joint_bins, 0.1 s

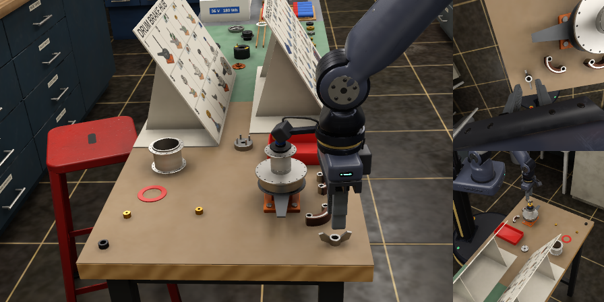R joints 20 31 110 0 39 -7, 394 -119 58, 1 -1 -100, -22 -98 0, 30. Torso joints 518. Camera 682 545 573, -16 -86 -48, -97 22 -7

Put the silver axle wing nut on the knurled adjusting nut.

128 130 128 128 126 128 70 128
